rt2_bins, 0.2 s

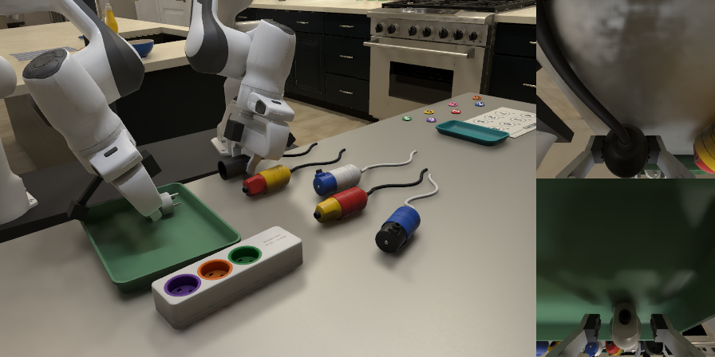R 595 -113 30, -1 37 -93, -100 -1 0, 53. L 522 115 25, 1 -37 -93, 100 3 0, 40. Camera 1352 -289 400, -80 44 -41, 51 86 -6

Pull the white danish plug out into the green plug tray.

0 128 128 128 128 128 128 83 128 128 128 128 128 128 56
